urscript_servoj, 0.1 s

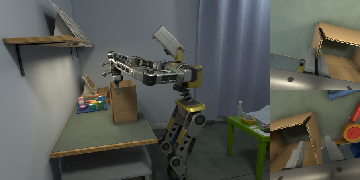R joints 102 32 -82 69 97 -105 39, 533 -200 294, 0 5 -100, 0 -100 -5, 45. L joints 91 13 -69 65 81 -110 50, 532 72 253, 0 0 -100, 0 -100 0, 3. Torso joints 405. Base. Camera 618 1328 556, -16 -96 -23, -98 18 -6
servoj([1.7879, 0.5659, -1.4364, 1.2116, 1.6934, -1.8366, 0.6851]) # right
rq_move(151) # right
servoj([1.5830, 0.2228, -1.1966, 1.1291, 1.4176, -1.9124, 0.8812]) # left
rq_move(249) # left
set_torso([0.405])
set_base([0.000, 0.000, 0.0000])

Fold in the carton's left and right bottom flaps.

servoj([1.6652, 0.7579, -1.2952, 1.2032, 1.8879, -1.7161, 0.5436]) # right
rq_move(125) # right
servoj([1.5782, 0.2246, -1.2000, 1.1326, 1.4144, -1.9092, 0.8810]) # left
rq_move(255) # left
